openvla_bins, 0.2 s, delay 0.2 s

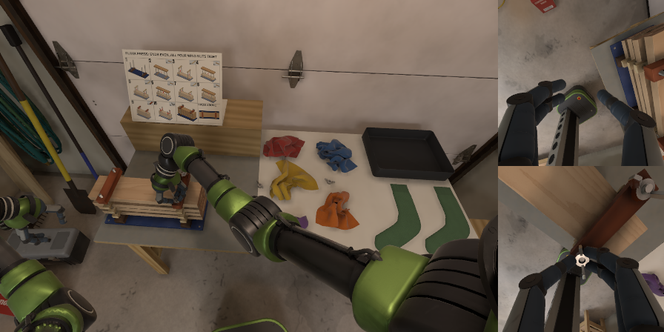R -263 114 862, 0 61 79, 76 -52 40, 11, tips 0 -15 144, 12 12 146, -12 13 146. L -609 193 751, 0 61 79, 57 -65 50, 47, tips 0 33 146, 12 -30 147, -12 -31 146. Base. Camera 977, 0 -61 -79

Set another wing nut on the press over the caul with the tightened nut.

128 130 131 128 128 128 0 128 132 126 128 124 126 128 125 127 128 128 128 128 128 128 94 128 128 128 128 128 128 128 128 128 128 128 128
